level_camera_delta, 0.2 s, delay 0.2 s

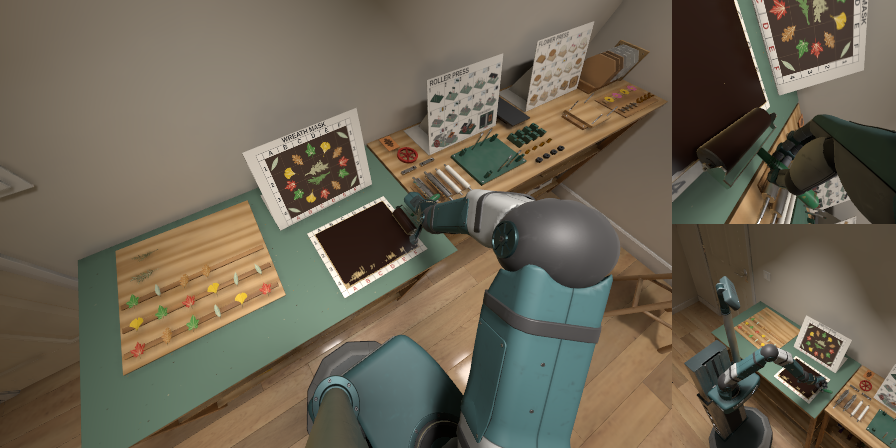R 293 701 467, 50 82 29, -50 0 87, 10, tips 16 33 124, 24 58 125, 7 58 125. Base. Head 58 60. Camera 788, 0 87 50, 100 0 0

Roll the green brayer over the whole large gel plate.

R494502429501500498490t502523491i498490496m498489495 B500500500 E500500
